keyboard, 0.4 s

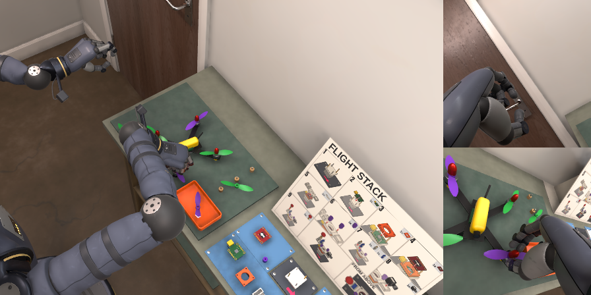R -64 1183 688, 0 100 0, 99 0 12, 17, tips 15 31 125, 24 63 125, 7 63 125, -10 41 61, -21 39 57. L -262 1037 967, 68 58 44, -49 81 -32, 10, tips 18 -29 106, 18 -65 108, 6 -44 74, -10 -40 66, -22 -39 60. Camera 1246, 5 84 54, 100 -6 0

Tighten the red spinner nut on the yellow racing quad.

R> s1 q43 x1 ring 0 -1 2 little 0 0 1
